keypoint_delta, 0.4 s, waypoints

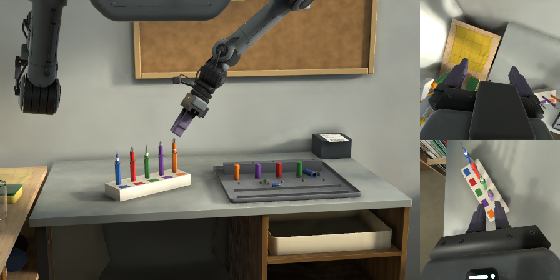R -105 401 1841, -55 82 -16, -29 -1 96, 23. L -547 253 1868, -24 90 37, 94 13 30, 94. Base. Camera 579, 0 23 97, 100 0 0

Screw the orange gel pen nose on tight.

R448486513605536508571536488 L500500500500499499500499500 B500500500
